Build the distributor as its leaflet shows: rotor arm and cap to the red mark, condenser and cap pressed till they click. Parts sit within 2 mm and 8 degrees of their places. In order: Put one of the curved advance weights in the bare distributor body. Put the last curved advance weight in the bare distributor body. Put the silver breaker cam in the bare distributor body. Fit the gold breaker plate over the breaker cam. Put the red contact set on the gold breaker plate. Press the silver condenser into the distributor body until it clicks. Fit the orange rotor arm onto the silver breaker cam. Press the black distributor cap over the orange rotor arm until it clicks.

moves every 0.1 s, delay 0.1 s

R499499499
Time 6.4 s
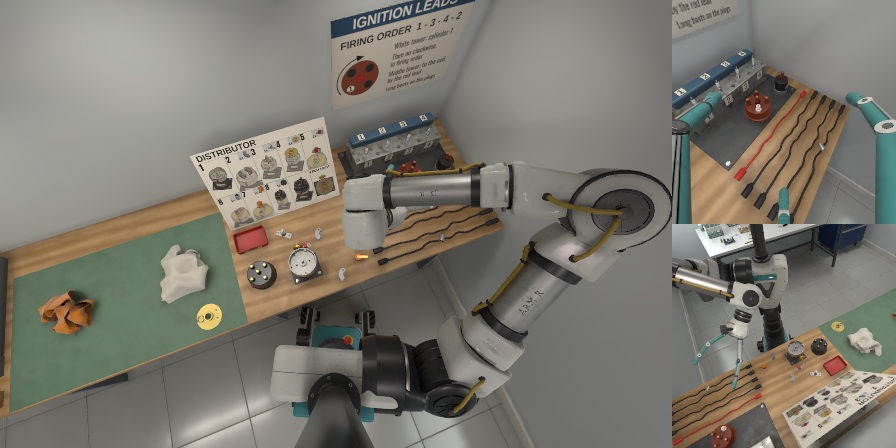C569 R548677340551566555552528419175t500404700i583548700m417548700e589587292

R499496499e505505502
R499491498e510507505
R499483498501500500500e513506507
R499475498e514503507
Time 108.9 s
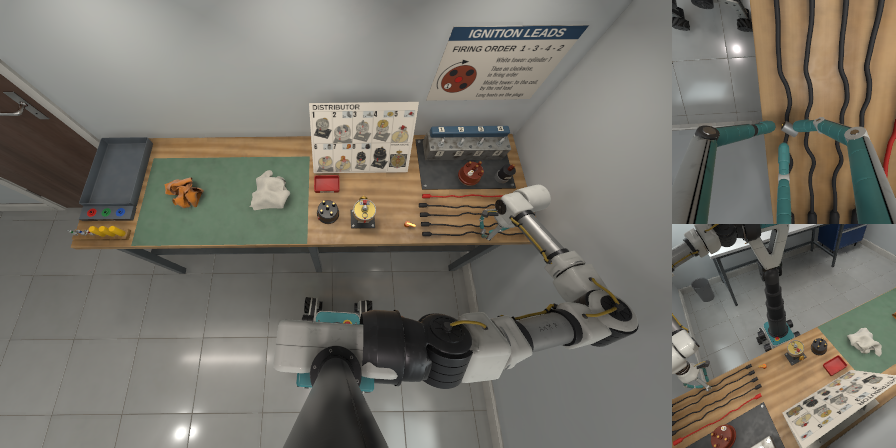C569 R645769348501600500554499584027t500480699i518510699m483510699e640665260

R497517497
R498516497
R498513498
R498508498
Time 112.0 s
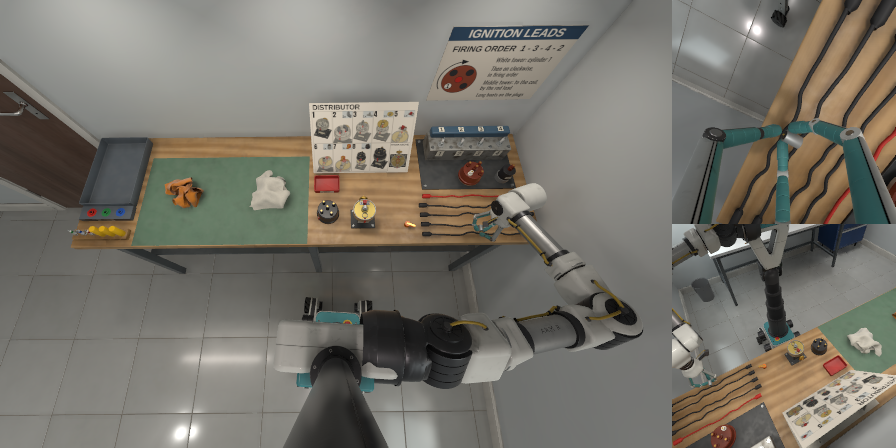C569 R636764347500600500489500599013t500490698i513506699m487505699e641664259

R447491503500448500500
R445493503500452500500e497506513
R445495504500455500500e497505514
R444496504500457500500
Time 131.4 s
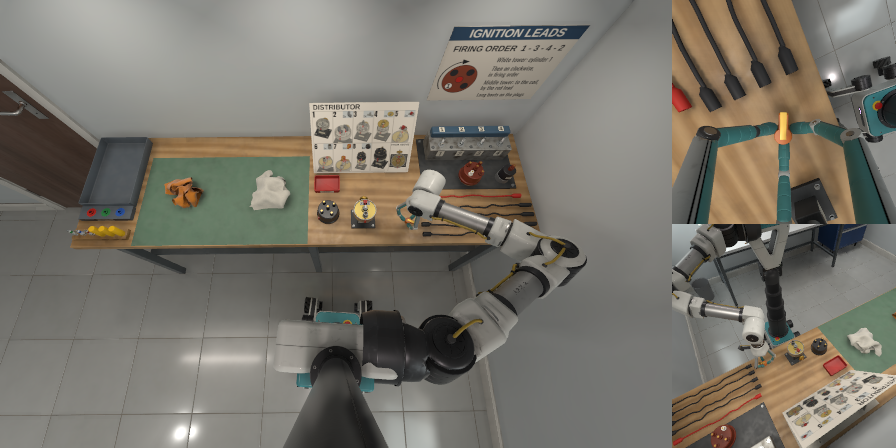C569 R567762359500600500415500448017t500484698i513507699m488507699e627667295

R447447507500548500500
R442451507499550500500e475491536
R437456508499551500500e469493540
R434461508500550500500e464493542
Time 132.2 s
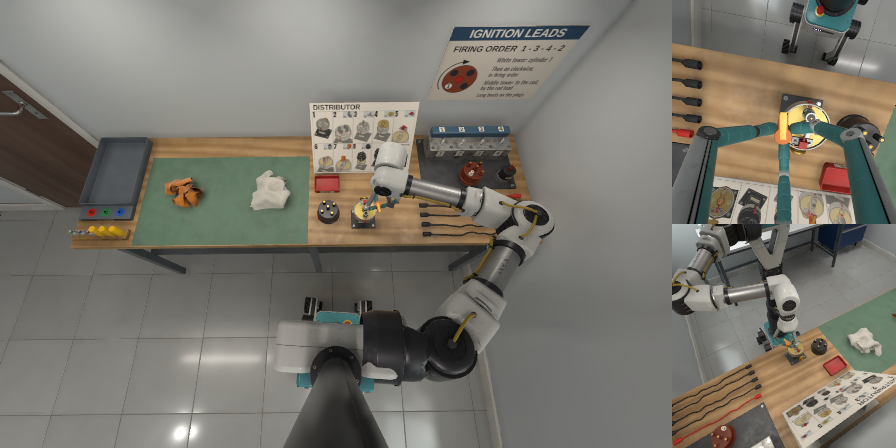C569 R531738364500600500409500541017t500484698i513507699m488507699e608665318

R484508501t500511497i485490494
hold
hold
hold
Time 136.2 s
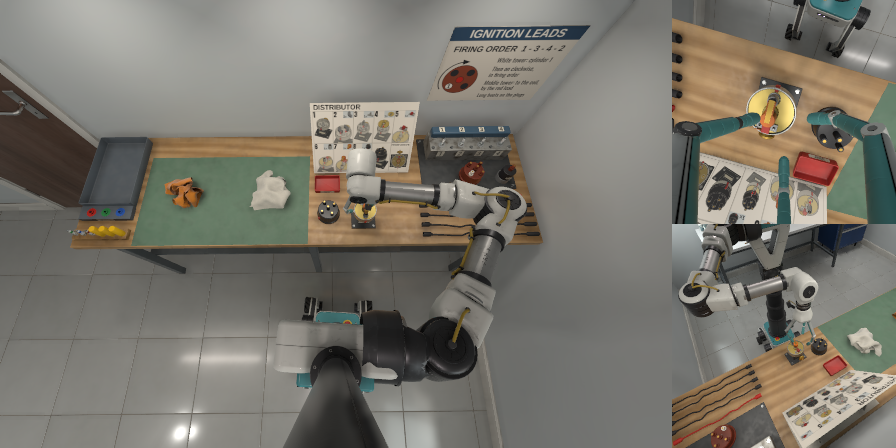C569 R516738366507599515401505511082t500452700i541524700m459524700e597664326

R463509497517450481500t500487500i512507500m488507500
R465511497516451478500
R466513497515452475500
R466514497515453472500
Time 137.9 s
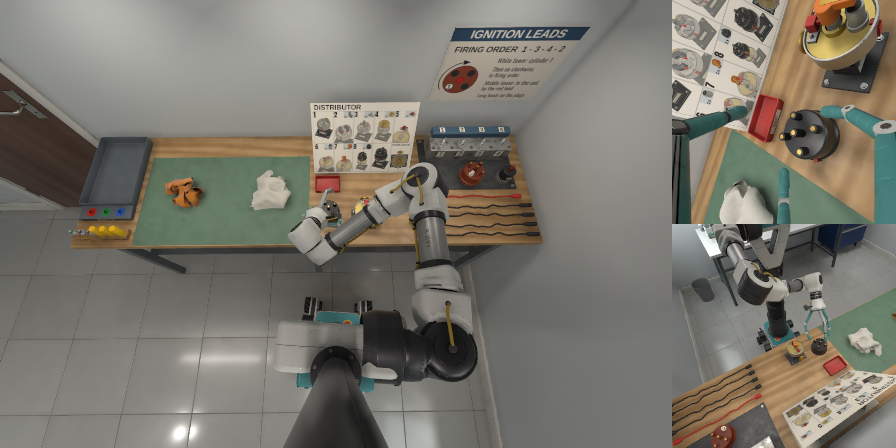C569 R490752369521571568480571432108t500439700i552530700m448530700e554662340

R502517507
R502523510
R503526511501501500500
R502526510
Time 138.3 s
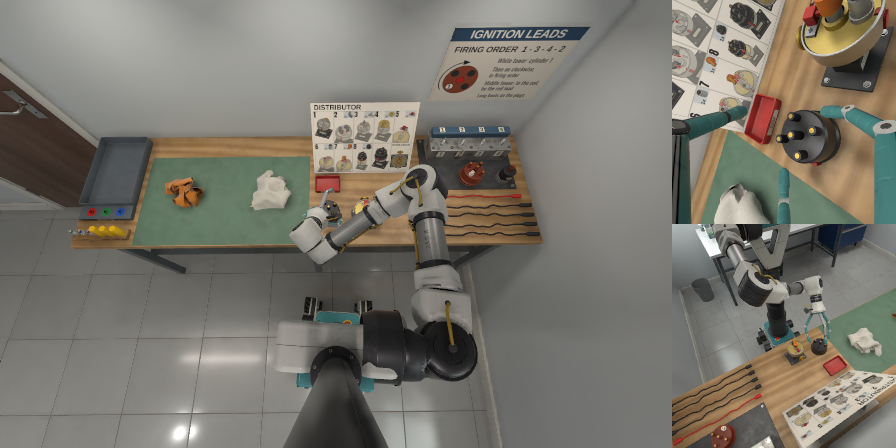C569 R490757372521571567480571432108t500439700i552530700m448530700e554665339

R502522508
R501516506
R500509503
hold
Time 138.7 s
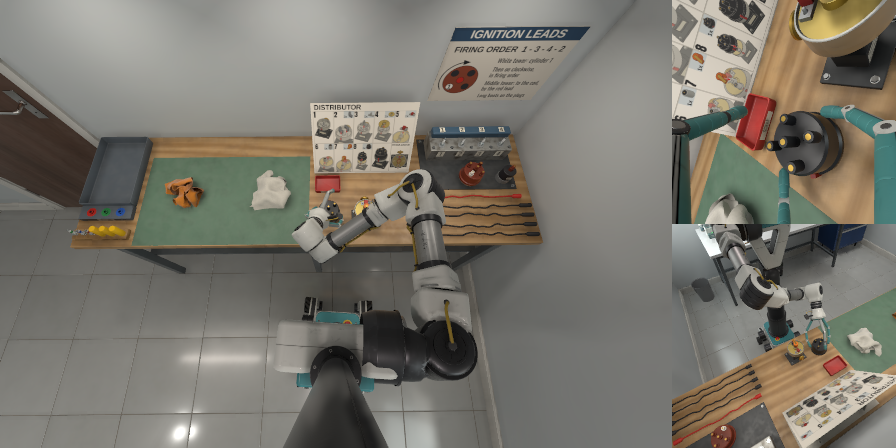C569 R491764375522570568479571433108t500439700i552530700m448530700e554669339

hold
hold
hold
R500499500t500505500i496497500m504497500
Rt500510500i492495500m508495500
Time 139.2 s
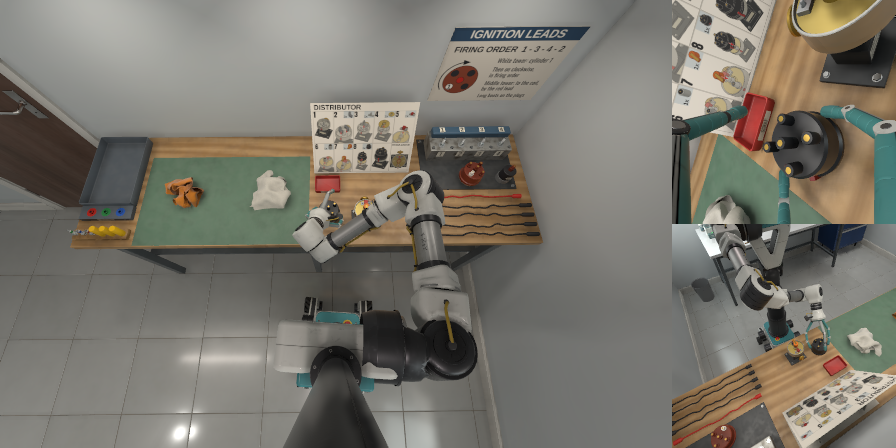C569 R491765375522570568479571433107t500440700i552530700m448530700e554669339

R500499500i489493500m511494500
Rt500519498i473485497m526485497
Rt500529495i458477491m542477491
Rt500522496i462481492m538481492
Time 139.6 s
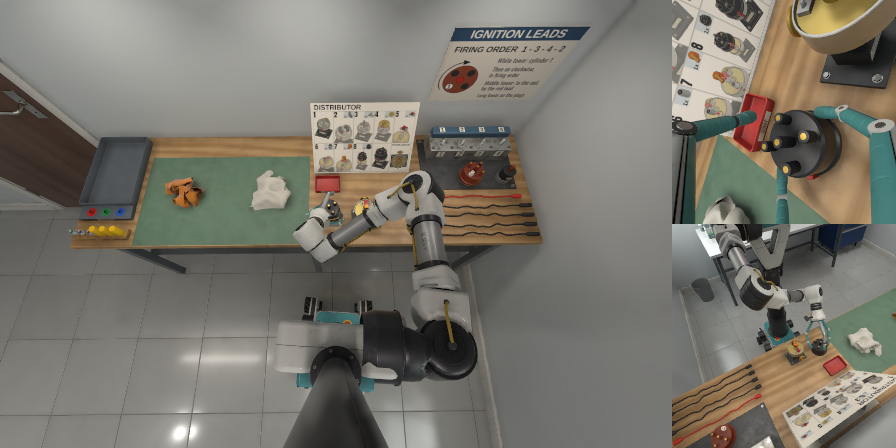C569 R491765375522570568479571433078t500465698i547518699m453518699e554669339

Rt500484502i498506500m503506500
Ri499510501m503513501
Ri498511500m504513500
R499498499i494508499m506506499
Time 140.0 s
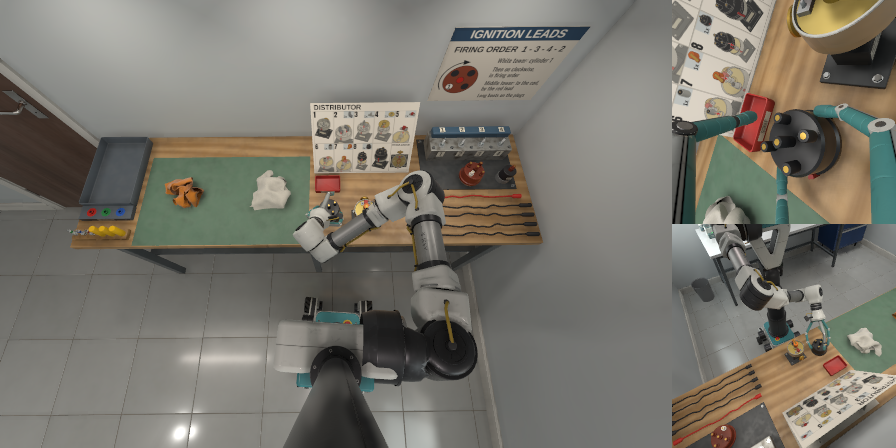C569 R492765375522570568479571433094t500450700i549525700m452527700e554669339

R499495499i492506499
R499491499i491503500m507501500
R500484499499499500500i491500500m508498500
R501476499499497500500i491497500m509496500
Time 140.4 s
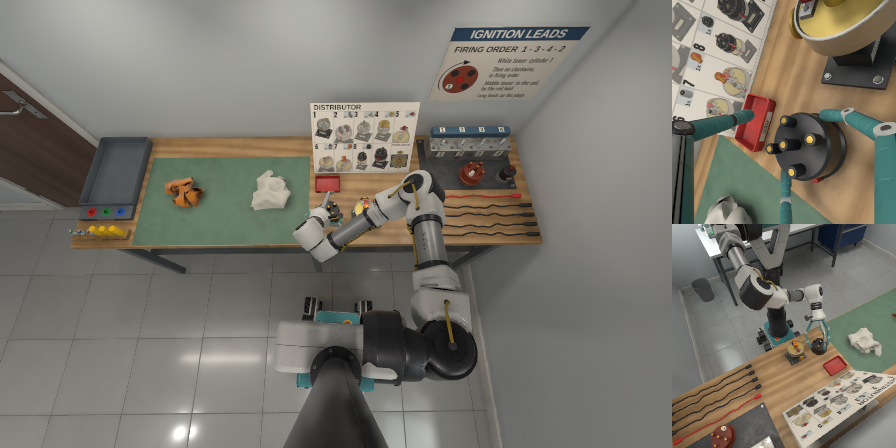C569 R492763375522570568480571433098t500449700i548532699m452531699e555668339

R504463498498490501500i490495500m510495500
R508450498496483501500i489494500m510494500e540450500
R517439497495473500500i489493500m511494500e566437492
R525434495495465500500i488493500m512494500e591442478
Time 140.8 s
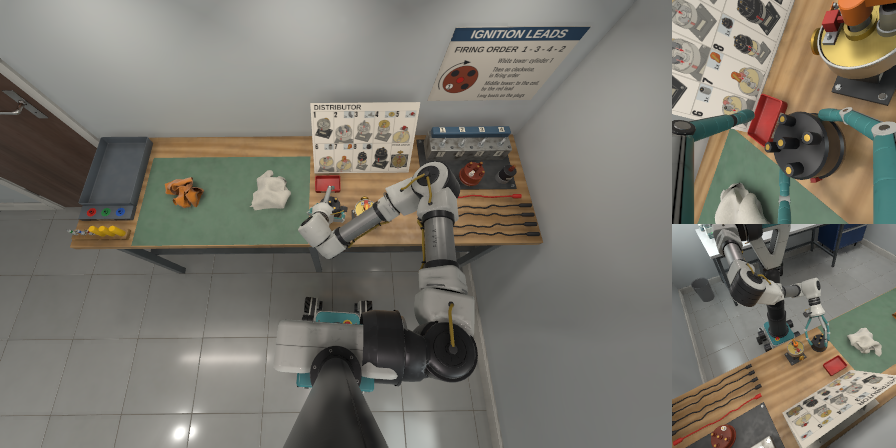C569 R494750375510573568490569428095t500449700i547529700m452528700e566655339

R534435492496460500500i487494500m513495500e609449461
R542438490498458501500i487495499m513496499e619454442
R551446489501457502500i486495499m514496499e620459422
R558455487503458503500m515496499e616472404
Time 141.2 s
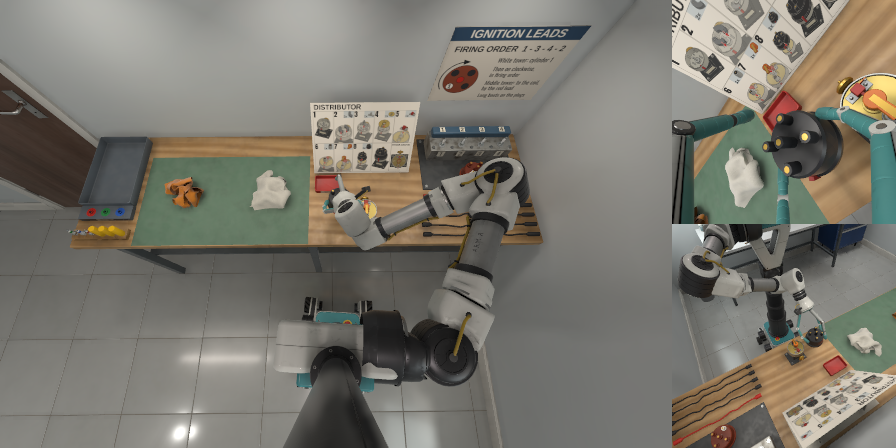C569 R504731373481575563523566428093t500449700i547526700m452526700e601639324

R559473485505462503500i485496499m515496499e602495399
R555489486505469503500i484496499m516496499e582516405
R540505489504479502500i483497499m517496499e555527430
R525513494e533528456
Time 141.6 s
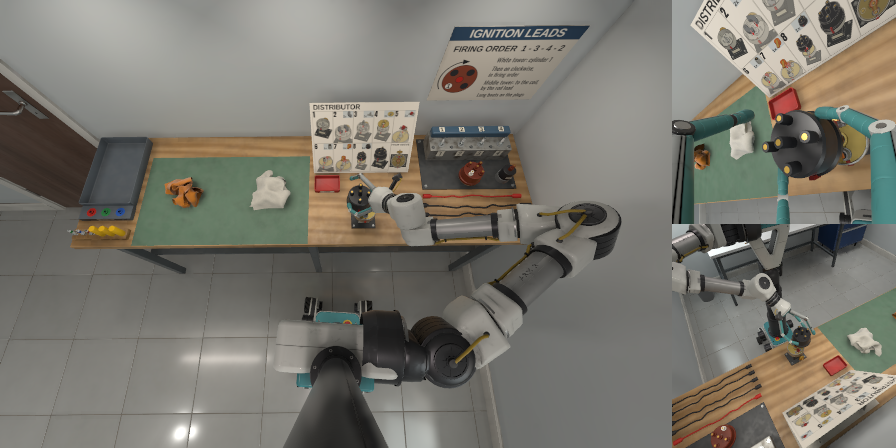C569 R519725369457571555544570444093t500449700i547525700m453526700e627640296

R511512497i482497498m518496498
R503507498501498500500
Ri481496498m519496498
Ri480496498m520496498
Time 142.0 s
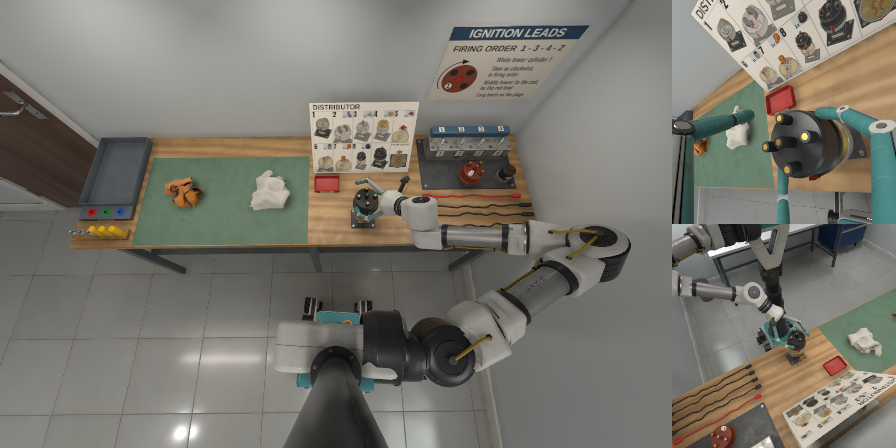C569 R522728368454570554546571447093t500449700i547525700m453526699e631645291

hold
Ri479497498m521496498
R499500499500501500500i478497498
R500501499500502500500m522496498
R501504499500503501500i477496498e504512494
R501508498m523496498e504518493
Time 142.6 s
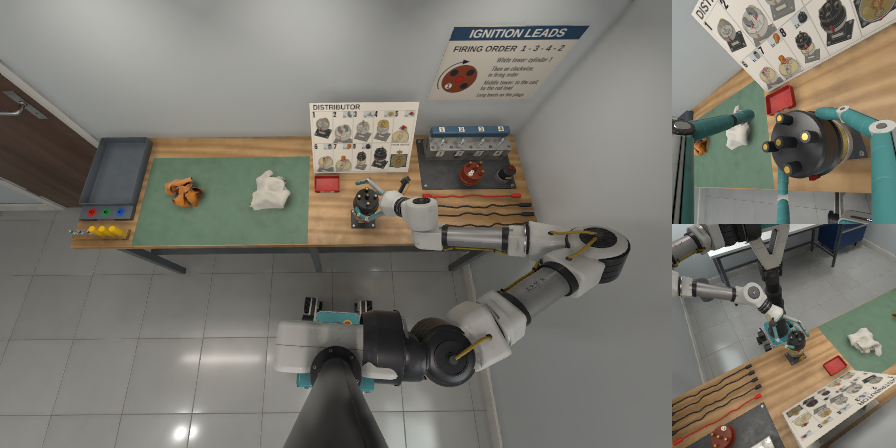C569 R523729368454570554546571447093t500449700i547526700m453526699e631646291

R501512498i476496498m524496498e503521494
R500515499i475496497e503522494
R500517499m525495497e501524495
R499517499i474496497
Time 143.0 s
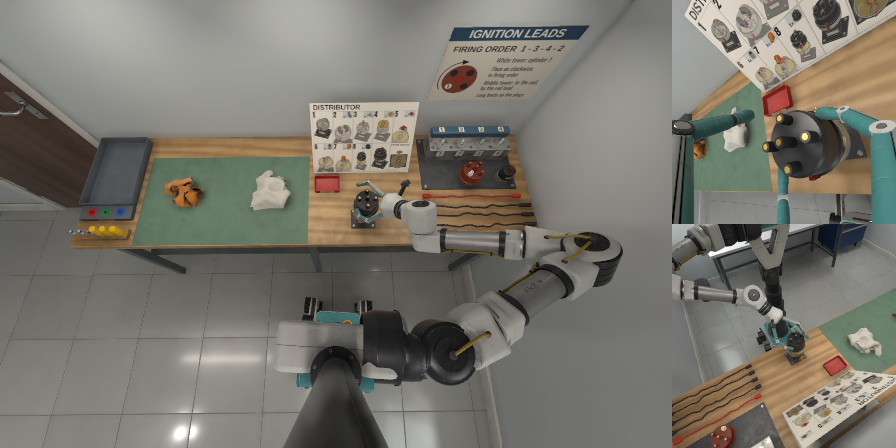C569 R523733368455570555544571446092t500449700i547526700m453526700e632653290

R499516499m526495497
R499513499i473496497
R499511499m527495497
R499508499i472495497m528495497
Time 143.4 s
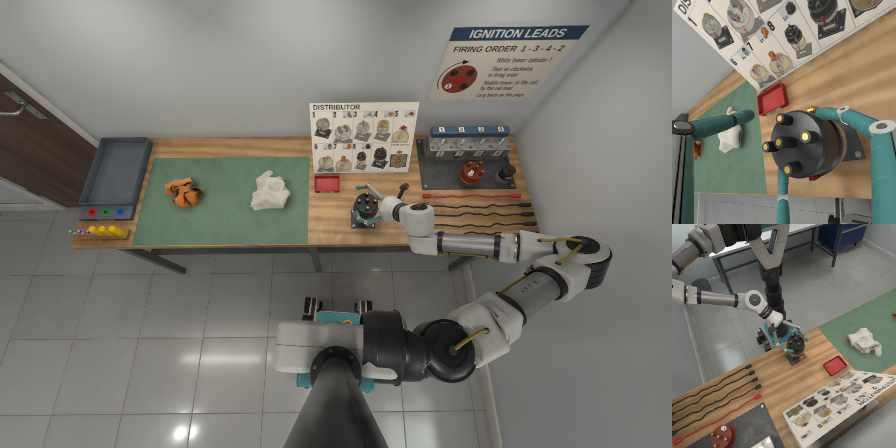C569 R523738368454570555544571446092t500449700i547526700m453526699e632657290

R499507499
R499507499i471495496m529495496
R499508499
R499509499i470495496m530495496
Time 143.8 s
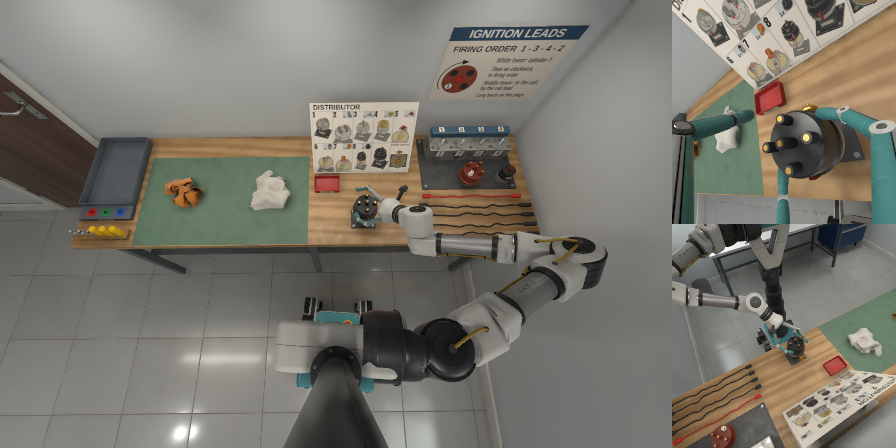C569 R523741368454570555544572446092t500449700i547525699m453526699e632659290

R499510499m531496496
R499510499i469498497
R499511500m532499497
Ri468501497
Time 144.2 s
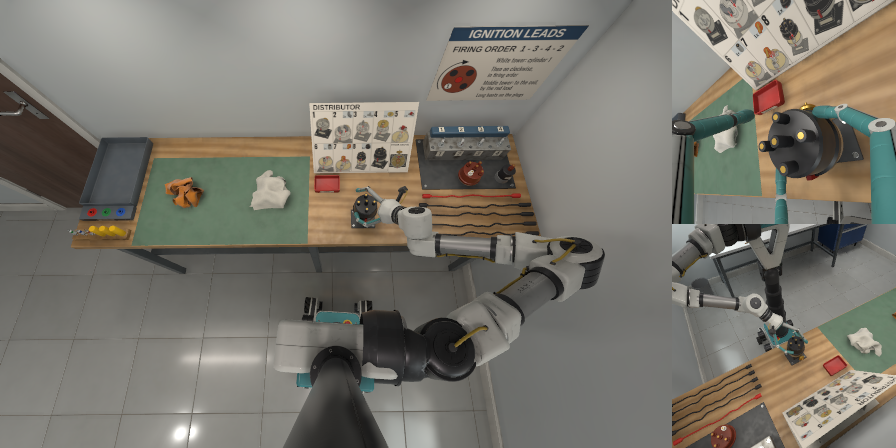C569 R523743369455570555544572446090t500449700i547521699m453521699e631660291

Ri467502497m533502497
R498508501500501500500i467503497
Ri467504497m534503497
Ri466505497m535504497
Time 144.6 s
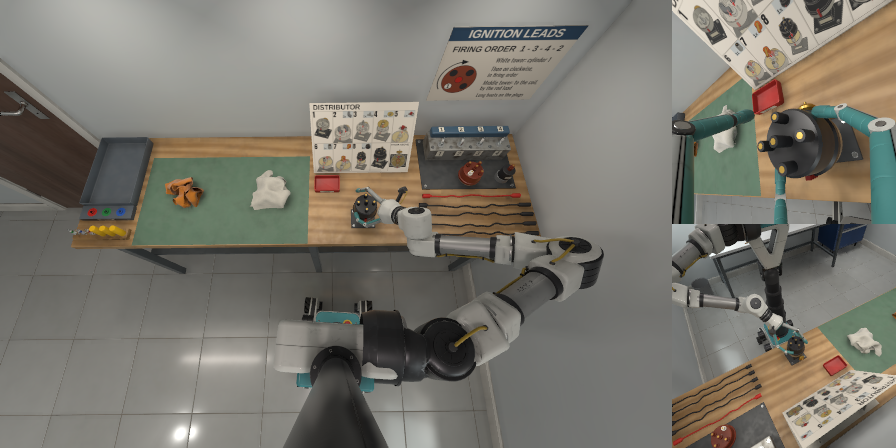C569 R523743369455570556544572446089t500449700i547521698m453521699e631660292

Ri465506497m535505497
Ri465507497m536506497
R499504500i464507497m536506497
R499501500i463508497m537507497
R499497500i463508497m537507497
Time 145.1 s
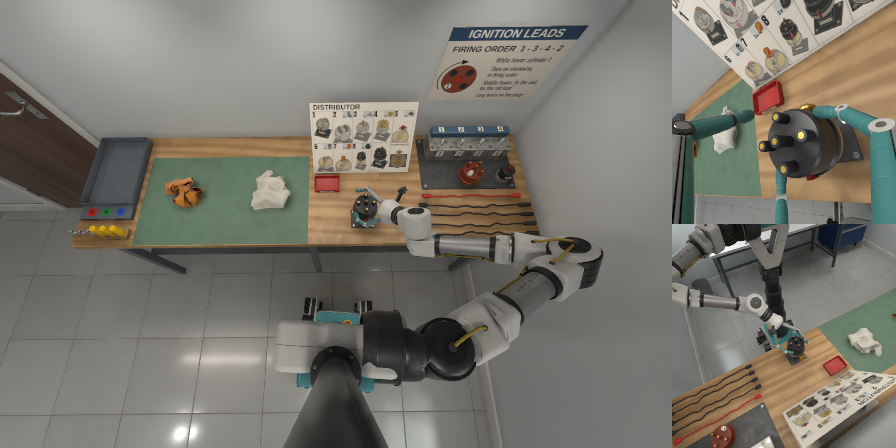C569 R523742369455570556544572446091t500449700i547523699m453524699e631660291

R499495500i462507497m538506497
R500493499i462506496m538504496
R500493499i461503495m539502495
R500494498m539499495
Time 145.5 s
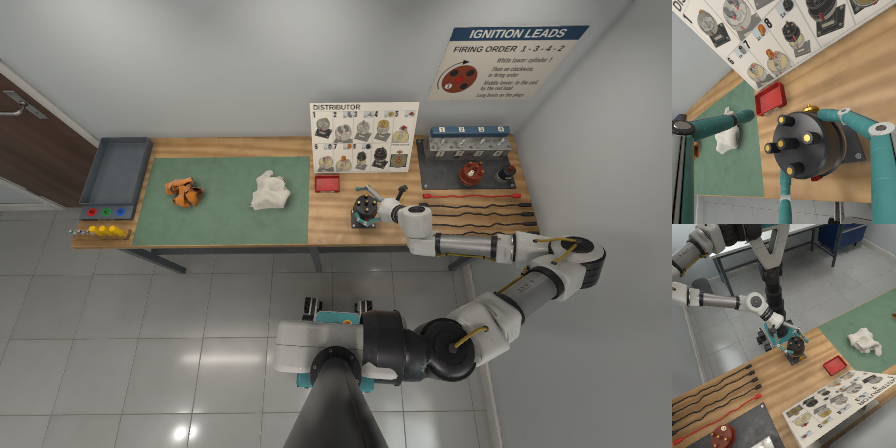C569 R523740369455570556544572446096t500449700i546531700m453531701e632659290

R501496497i461498494m540497494
Ri461496494m540494494
Ri461494493m541492493
Ri460493493m542491492
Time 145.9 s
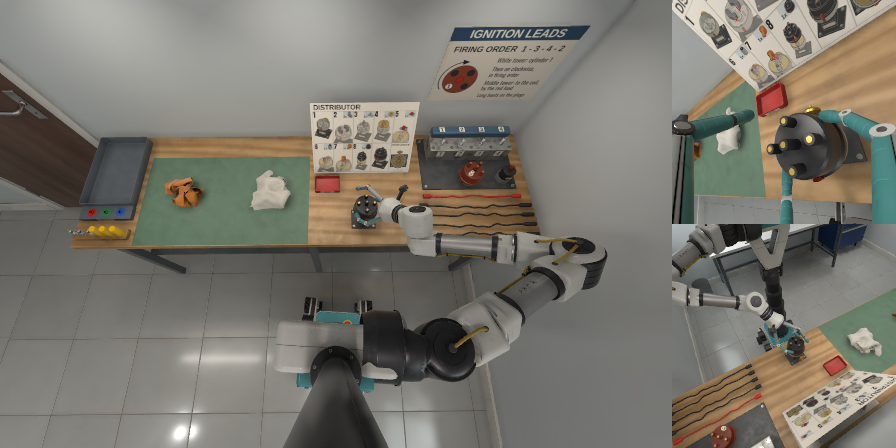C569 R523740368455569556543572446096t500449700i546532701m453532701e632659289

Ri460492493m542490492
Ri460491492m542489491
R501498497t500492500i467495494m535493494
R501501497t500489500i470496495m532494495
R501502497i471497495m531494495
R501503497i472497496m530494495
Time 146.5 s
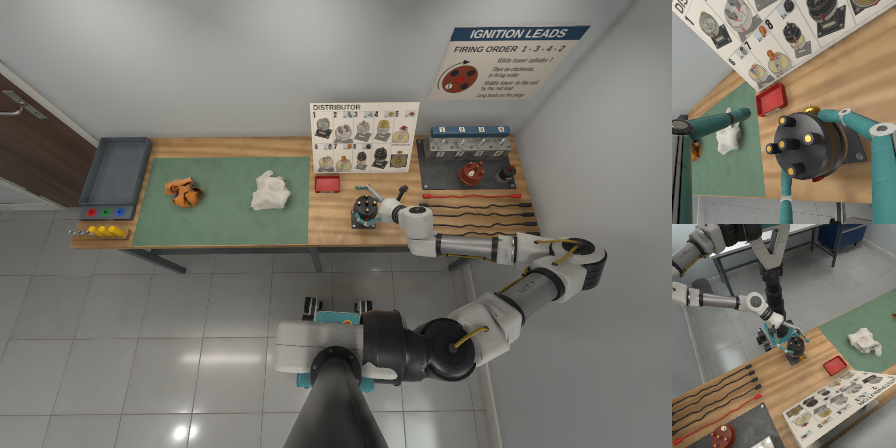C569 R523740368454569556543572446102t500440700i547530700m453531700e632659289

Ri473498496m528495496
R501501498499500499500i475498496m527496496
R500498498t500498500i477500497m525497497
R500490500t500493500i484504499m519501499
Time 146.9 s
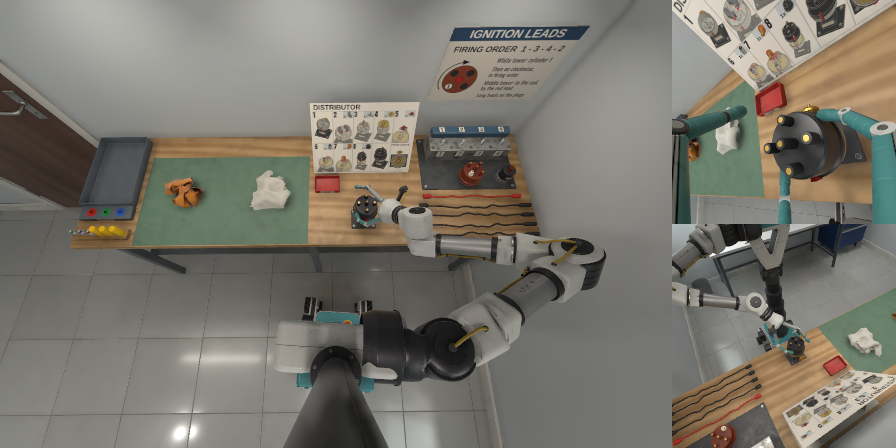C569 R523741368455569556544572446101t500438700i546528699m452529699e632659290

R500478502t500493500i487505499m517502499
R499462505i489505500m514502500
R499448507i492503500m513499499
R498439510i494503500m512498499
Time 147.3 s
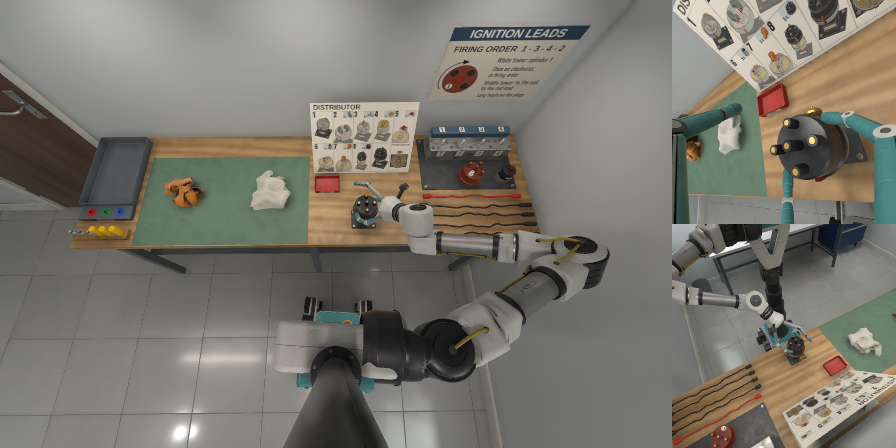C569 R523734369455570556544572446110t500431700i543537699m453536700e632654289

R497444510i512499501m493500501
R496454508i519497500m480501501
R497467505i517497500m480501500
R497480502i509499499
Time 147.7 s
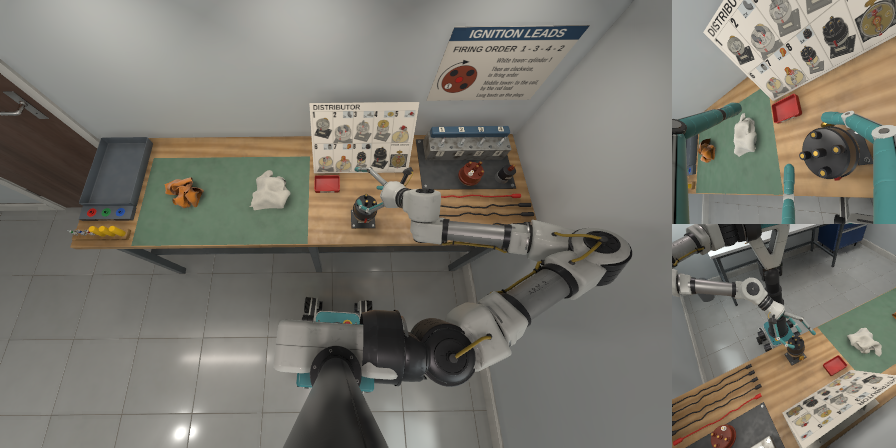C569 R523718373455570556544572446116t500431700i553534700m448534700e632644290

R498490500
Ri502500500m498500500
hold
hold
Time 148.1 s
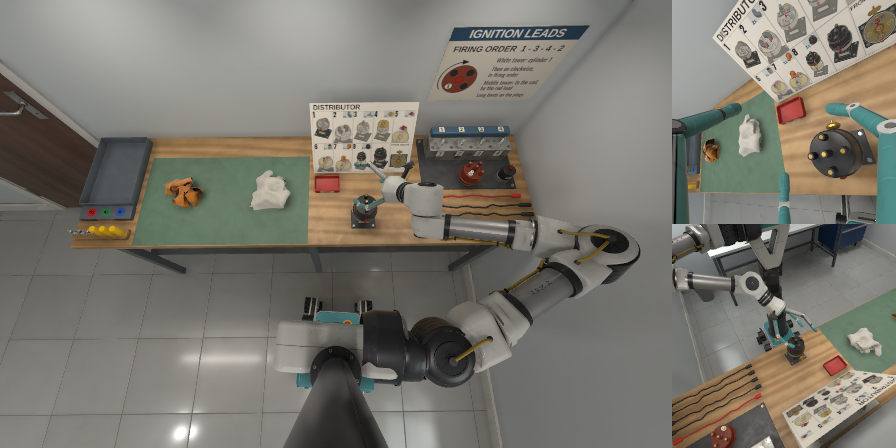C569 R522714373455570555544571446124t500431700i560534699m441534700e632642290

hold
hold
hold
hold
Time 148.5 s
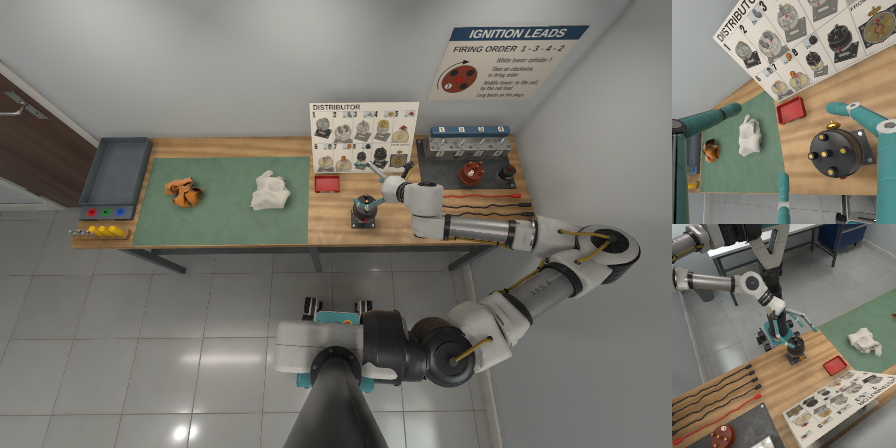C569 R522714373455570556544572446125t500431700i560534700m440534700e632642290

hold
hold
hold
hold
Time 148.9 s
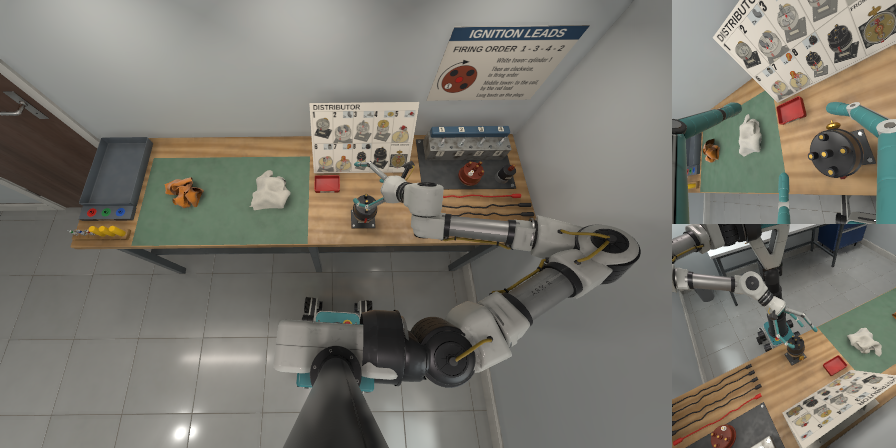C569 R522714373455570556544572446125t500431700i560534700m440534700e632642290

done
